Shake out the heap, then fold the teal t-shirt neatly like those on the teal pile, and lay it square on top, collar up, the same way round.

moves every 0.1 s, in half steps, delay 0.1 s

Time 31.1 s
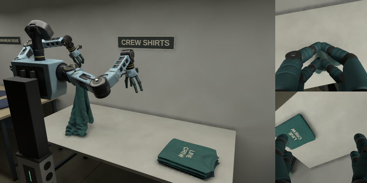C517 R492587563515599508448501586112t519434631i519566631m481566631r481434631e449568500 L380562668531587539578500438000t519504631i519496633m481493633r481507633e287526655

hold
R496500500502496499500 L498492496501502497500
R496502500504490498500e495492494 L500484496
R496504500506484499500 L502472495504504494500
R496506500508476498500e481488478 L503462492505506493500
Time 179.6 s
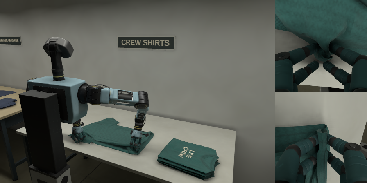C517 R492703565483591462460458419000t518496631i519509632m481510633r481496630e503598532 L377709604500600500594500467013t519518628i519489626m481489626r481511626e320607624

L497504499
Li500497502m500496502r500504502
Li500497502
L497506499i500497502
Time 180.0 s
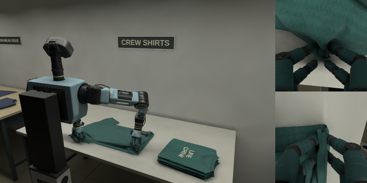C517 R492703565483591462460458419000t518496631i519509632m481510633r481496630e503598533 L378709604500600501594500467015t519517629i519486629m481485629r481515629e320607624

Lt500502502i500496502m500498501r500502501
L497504499t500505502i500493502m500495501r500505501
Lt500511502i500487502m500489501r500511501
Lt500515502i500483502m500486501r500515501
Lt500515501i500484501m500488500
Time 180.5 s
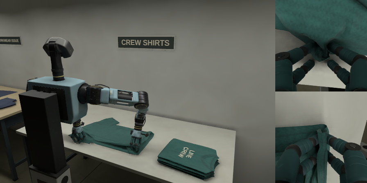C517 R492703565483591462460458419000t518496631i519509632m481510633r481496630e503598533 L378709604500600501594500467023t519520630i519481630m481478631r481522631e320607624

Lt500513501i500485501m500492500
L497504499t500511500i500487500
Lt500509500
Lt500503500i500497501m500501500r500499500
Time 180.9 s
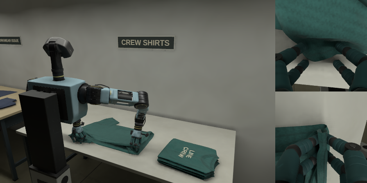C517 R492703565483591462460458419000t518496631i519509632m481510633r481496630e503598533 L378708604500600501595500467051t519534631i519467630m481468631r481532631e320607624

Lt500490499i500515498m500513497r500487497
Lt500478496i500531493m500528492r500472492
Lt500470491i500543483m500539483r500461483
L497504499t500476492i500533485m500531486r500469485
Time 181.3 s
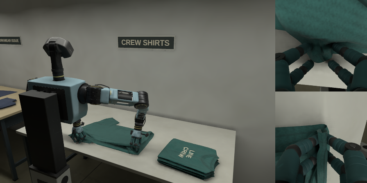C517 R492703565483591462460458419000t518496631i519509632m481510633r481496630e503598533 L378709604500600501595500467034t519526629i519476629m481479629r481521629e320607624

Lt500488497i500515495m500514495r500486495
L497502499t500496501i500503501m500503501r500497501
Lt500499502i500499503m500499503r500500503
L497504499t500500502i500498503m500497503r500502503
Lt500501502i500497503m500496503r500503503
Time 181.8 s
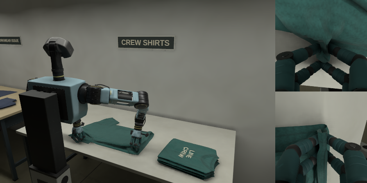C517 R492703565483591462460458419000t518496631i519509632m481510633r481496630e503598532 L377709604500600500594500467003t519512627i519493626m481493626r481507626e320607624

Li500497502m500496502r500504502
Lt500502502i500496502m500496502
Lr500503501
L497504499t500505502i500494502m500495501r500505501
Lt500510503i500489503m500491502r500510502
Lt500513503i500486503m500488502r500513502
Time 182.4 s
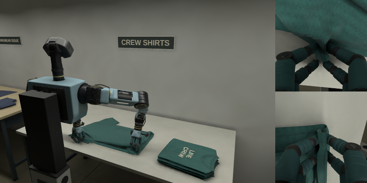C517 R492703565483591462460458419000t518496631i519509632m481510633r481496630e503598533 L378709604500600501594500467006t519512629i519490628m481488629r481512629e320607624

Lt500513502i500486502m500489501r500512501
Lt500512502i500486502m500491501r500510501
L496506497t500510501i500488501m500493500r500508500
L496504497t500508501i500490501m500497500r500503500
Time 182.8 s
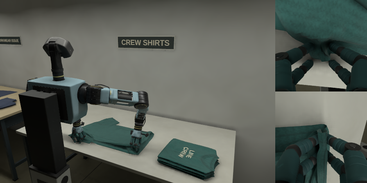C517 R492703565483591462460458419000t518496631i519509632m481510633r481496630e503598533 L378709604500600501595500467027t519522630i519479630m481476631r481524631e320607624

Lt500504501i500495501m500499500r500499500
Lt500491498i500513497m500515496r500485496
Lt500480494i500530490m500530489r500470489
Lt500472488i500541479m500540479r500461479
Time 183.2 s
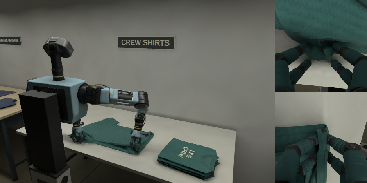C517 R492703565483591462460458419000t518496631i519509632m481510633r481496630e503598533 L378708604500600501595500467035t519525630i519475630m481475631r481524631e320607624

Lt500477490i500533482m500531482r500469482
Lt500487495i500518491m500516492r500484492
L497502499t500493499i500510497m500508498r500492498
Lt500496501i500505500m500502501r500498501
L497504499t500498501i500502501m500499502r500501502
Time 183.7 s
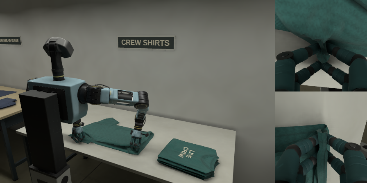C517 R492703565483591462460458419000t518496631i519509632m481510633r481496630e503598532 L377709604500600500594500467002t519511627i519493627m481494626r481506626e320607624

L497506499t500499501i500500501m500498502r500502502
L497506499t500500501i500499501m500497502r500503502
Lt500501501i500498501m500497502r500504502
Lt500502502i500497502m500497502
L497504499t500503502i500496502m500496502r500504502
Lt500505502i500494503m500494502r500505502
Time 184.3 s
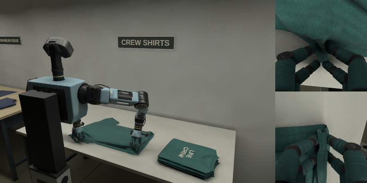C517 R492703565483591462460458419000t518496631i519509632m481510633r481496630e503598533 L378709604500600501594500467004t519511629i519491628m481490629r481511629e320607624

Lt500507502i500492503m500493502r500506502
Lt500507502i500492502m500493501r500506501
Lt500507502i500491502m500493501r500506501
Lt500504502i500496502m500498501r500501501
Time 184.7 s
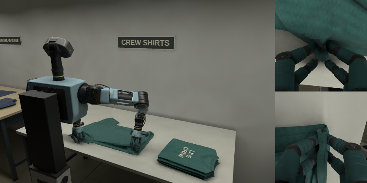C517 R492703565483591462460458419000t518496631i519509632m481510633r481496630e503598533 L378709604500600501595500467011t519514630i519487629m481485630r481516630e320607624

L496504500t500498500i500505499m500507498r500493498
Lt500491497i500515495m500518494r500483494
Lt500485494i500523489m500525488r500475488
Lt500484493i500523488m500524487r500476487
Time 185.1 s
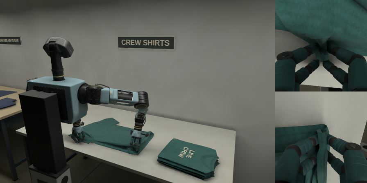C517 R492703565483591462460458419000t518496631i519509632m481510633r481496630e503598533 L377709604500600501595500467003t519511629i519492628m481493628r481507628e320607624

Li500521488
L497504499t500487494i500520489m500518490r500483490
Lt500488495i500518491m500516492r500484492
Lt500489495i500517491m500515492r500486492
L497506499t500489496i500516492m500514493r500486493
Lt500487494i500520489m500518490r500483490
L497504499t500480489i500529480m500527481r500473481
Lt500479488i500530479m500528480r500472480
Li500530479
hold
L497506499
hold
L497504499
hold
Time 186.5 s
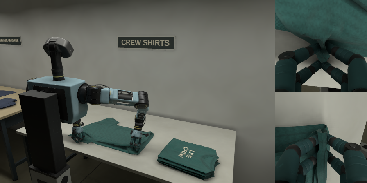C517 R492703565483591462460458419000t518496631i519509632m481510633r481496630e503598533 L377709604500600501594500467001t519510629i519493628m481495628r481505627e320607624

hold
R496494497 L496498497498498501500
R496490495502500499500 L496490497496498502500
R493482490504500498500 L497478493493500503500
R493476486505500497500 L496466491491500504500
R490472483507500497500e511490459 L496456487488500503500
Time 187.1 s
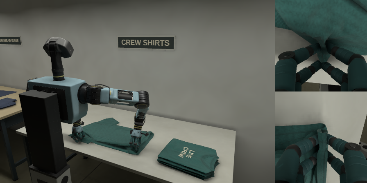C517 R491701564484591463460459418000t518496631i519509632m481510633r481496630e504597531 L377707603499600498595500468001t519510629i519493628m481495628r481505627e320606624

R490472480507500497500 L495454485487500504500
R487474477507500497500 L493452481486500507500
R488478475507500497500 L492456479486500507500
R485482474509500496500 L490458478484500508500
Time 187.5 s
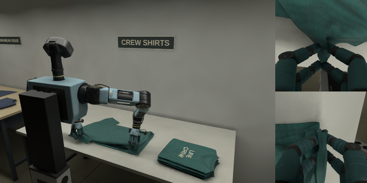C517 R490697561486593467459464416000t518496631i519509632m481510633r481496630e506595523 L376699600496599490595501468001t519510629i519493628m481495628r481505627e318602625

R483486470509500496500 L489462477482500509500
R483488468509500496500 L488462475480500510500
R482490467509500496500 L488464470480500510500
R482490467509500496500 L485466465480500510500
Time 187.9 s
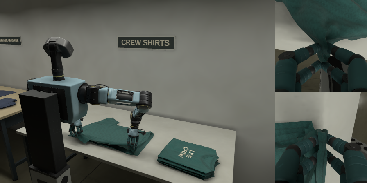C517 R487695556488595473458470414000t518496631i519509632m481510633r481496630e507592516 L375692596491598480595502468001t519510629i519493628m481495628r481505627e316599625

R481492465512500497500 L484468463480500510500
R481494465512500497500 L484470463479500508500
R481496465509500496500 L482472462479500508500
R482498467509500496500 L481476460482500509500
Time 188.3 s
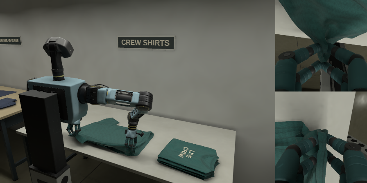C517 R484693550491597479458477412000t518497631i519509632m481510633r481496630e507591507 L372686590487594469595503467001t519510629i519493628m481495628r481505627e315598625

R483500466507500497500 L481478460482500509500
R483504466507500497500 L483480459484500508500
R483506466507500497500 L482480458486500507500
R483506468507500497500 L481482456487500506500e498498501
